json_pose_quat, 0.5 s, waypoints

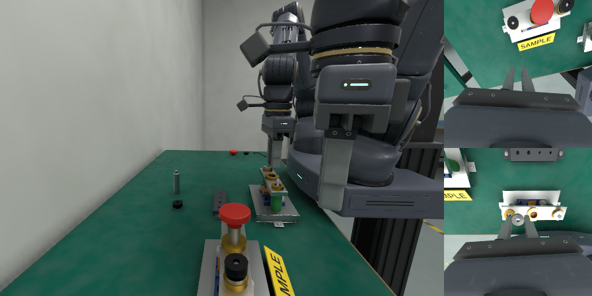R 288 161 151, 0 0 -100, 9 -100 0, 26. L 302 487 217, 0 0 -100, -35 -94 0, 15. Base. Camera 413 696 314, 2 -97 -23, -100 -2 1
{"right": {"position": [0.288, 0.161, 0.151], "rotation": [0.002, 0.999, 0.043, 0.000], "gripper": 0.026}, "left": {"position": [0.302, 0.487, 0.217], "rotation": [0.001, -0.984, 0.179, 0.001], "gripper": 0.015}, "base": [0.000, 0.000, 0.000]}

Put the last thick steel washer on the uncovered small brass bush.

{"right": {"position": [0.277, 0.185, 0.135], "rotation": [0.002, 0.999, 0.044, 0.006], "gripper": 0.000}, "left": {"position": [0.302, 0.486, 0.217]}}
